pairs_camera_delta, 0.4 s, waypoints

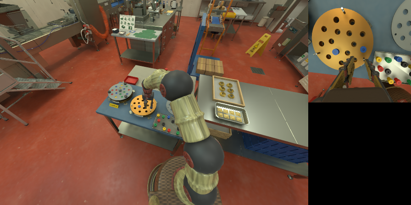R -51 34 963, -1 60 80, 99 12 -8, 36. Camera 1761, 0 -61 -79

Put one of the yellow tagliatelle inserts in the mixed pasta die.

position x=+78 y=+42 z=-5 rotation rx=-0.1 ry=+0.3 rz=-0.2
